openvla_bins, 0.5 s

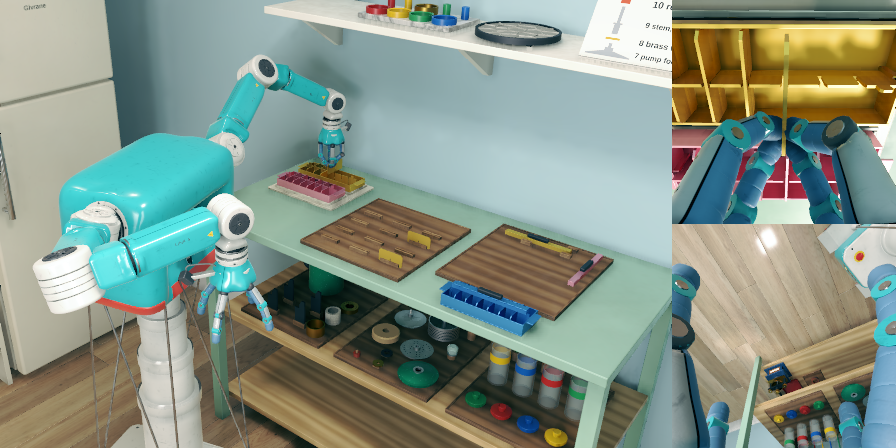R -194 178 1438, -2 90 44, 36 -41 84, 126, tips 0 -73 123, 72 0 123, 0 72 123, -72 0 123. L -17 -199 2477, -2 90 44, 99 -3 12, 1, tips 0 7 122, 7 0 123, 0 -7 122, -7 0 123. Base. Camera 1006, 2 -90 -44

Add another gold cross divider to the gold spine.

128 128 128 128 128 128 255 128 128 128 128 128 128 128 128 128 128 128 128 127 149 138 128 128 128 0 128 128 128 128 128 128 128 128 129 128 128 128 128 128 128
